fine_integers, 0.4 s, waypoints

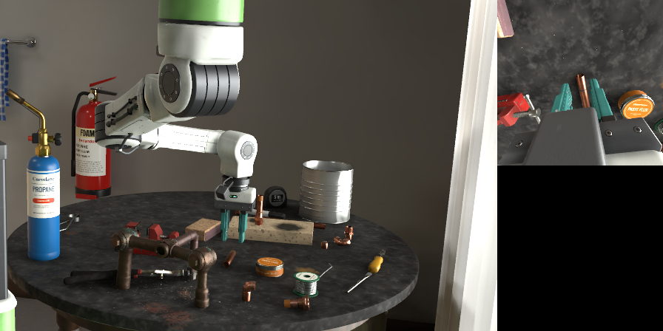R 674 364 805, 0 1 -100, 71 -71 0, 32. Camera -317 -1043 1349, 58 79 -21, 81 -58 5
67363,36382,80474,-28956,-12025,-66,3215

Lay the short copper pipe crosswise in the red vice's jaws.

67468,36337,76649,-28974,-12036,-30,3215
